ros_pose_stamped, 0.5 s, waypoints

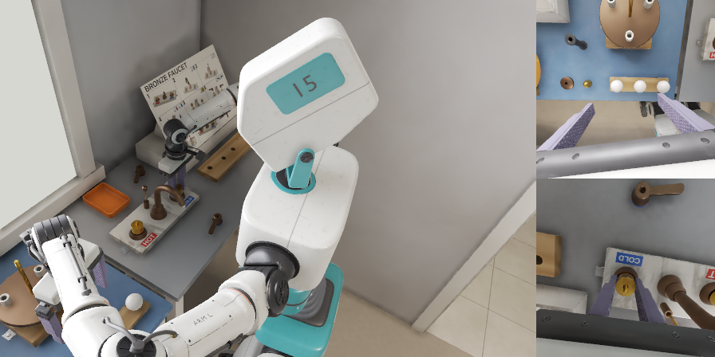R 475 -213 53, 0 0 -100, 13 99 0, 36. L 404 338 231, 0 0 -100, 0 -100 0, 128. Base. Camera -2 649 1087, 14 -71 -69, -94 -32 14
right_pose: {position: {x: 0.4755, y: -0.2135, z: 0.0533}, orientation: {x: -0.065, y: -0.998, z: 0.000, w: 0.000}}
right_gripper: {position: 0.0358}
left_pose: {position: {x: 0.4044, y: 0.3385, z: 0.2309}, orientation: {x: -1.000, y: -0.001, z: 0.000, w: 0.000}}
left_gripper: {position: 0.1280}
base: {forward: 0.0000, left: 0.0000, turn_left: 0.000}

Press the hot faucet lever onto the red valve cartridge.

right_pose: {position: {x: 0.4754, y: -0.2135, z: 0.0578}, orientation: {x: -0.071, y: -0.997, z: 0.000, w: 0.000}}
right_gripper: {position: 0.0579}
base: {forward: -0.0001, left: -0.0001, turn_left: 0.000}
